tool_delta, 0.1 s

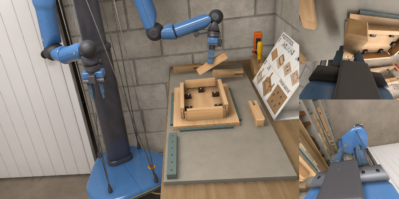R -315 586 1287, 0 100 0, -100 0 7, 40. L 242 586 1550, -20 96 -19, -14 -22 -96, 36. Base. Camera 753, -6 44 89, 99 13 0

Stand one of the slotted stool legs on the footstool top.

R500500500500500500500 L484544484484509528464 B500500500
